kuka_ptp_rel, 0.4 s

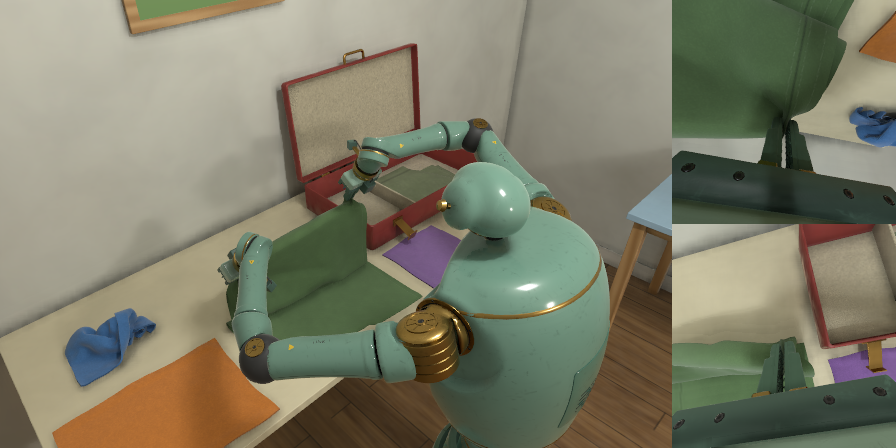R joints 122 32 -99 98 -132 97 45, 608 -149 259, 51 -8 -85, -12 -99 1, 4. L joints 84 39 -68 87 75 -82 63, 698 225 153, 63 -7 -77, 12 99 1, 6. Torso joints 256. Base. Camera -220 790 1037, 56 -60 -57, -75 -66 -4

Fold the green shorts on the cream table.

R: PTP_REL {A1 -1.26, A2 -2.31, A3 0.19, A4 -8.06, A5 -0.19, A6 -3.17, A7 -3.82}
R: GRIP(0.0)
L: PTP_REL {A1 1.18, A2 -3.80, A3 0.49, A4 -7.40, A5 0.04, A6 1.67, A7 -4.33}
L: GRIP(6.2)
